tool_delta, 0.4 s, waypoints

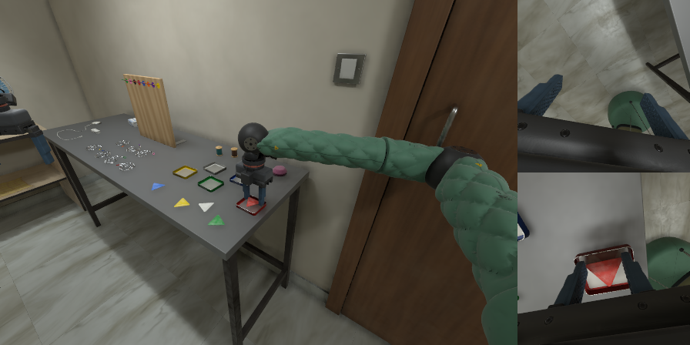R -14 430 568, 0 100 0, 81 0 -58, 49. L -595 247 479, 0 100 0, 99 0 17, 110. Camera 451, 0 50 86, 100 0 0

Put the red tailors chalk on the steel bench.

R508499479500500500495 L500500500500500500500
